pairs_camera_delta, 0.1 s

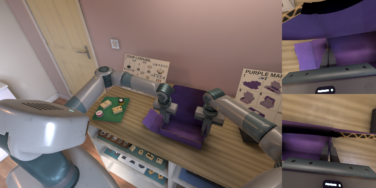R 345 216 817, 11 77 62, 87 23 -44, 8. L 158 166 933, 17 68 71, 87 24 -44, 2. Base. Camera 755, -10 -78 -62

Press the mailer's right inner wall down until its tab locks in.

R: position x=-1 y=+8 z=+3 rotation rx=-0.2 ry=-0.1 rz=+0.2 grip=-3 | L: position x=-1 y=+12 z=+4 rotation rx=-0.4 ry=+0.2 rz=+0.6 grip=-2 | base forward=+0 left=+0 turn_left=+0.0
